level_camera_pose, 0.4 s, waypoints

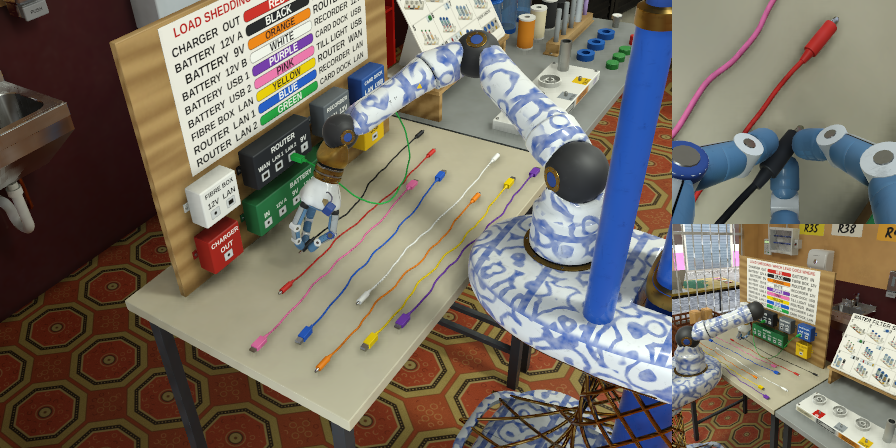R -134 921 1170, -35 89 -30, -89 -23 39, 9, tips 0 -13 146, 12 8 145, -9 6 145. Base. Camera 975, -5 60 80, 100 8 0
R467730543465589470411477539009t500500500i500500500m500500500 B500500500

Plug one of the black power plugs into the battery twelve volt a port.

R472728545446582483437473572000t500517490i481488487m519485486
